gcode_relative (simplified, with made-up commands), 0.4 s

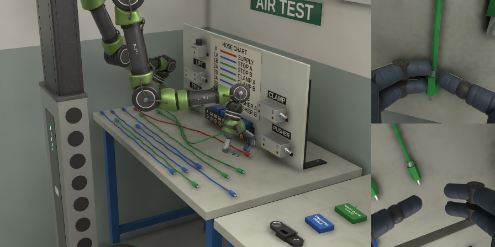R 435 -423 926, 30 -16 -94, 95 -2 31, 24, tips 0 -21 129, 12 20 131, -12 20 131. L 487 422 851, 14 9 -99, -99 -5 -14, 8, tips 0 13 128, 12 -11 130, -12 -13 131. Base. Camera -658 -2025 1776, 44 83 -35, 88 -47 -1

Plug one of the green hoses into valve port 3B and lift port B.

T1 G91 G1 X0.0 Y0.0 Z0.0 A0.0 B0.0 C0.0 S24.1
T2 G91 G1 X-0.4 Y-0.1 Z3.6 A0.0 B0.0 C0.0 S0.0
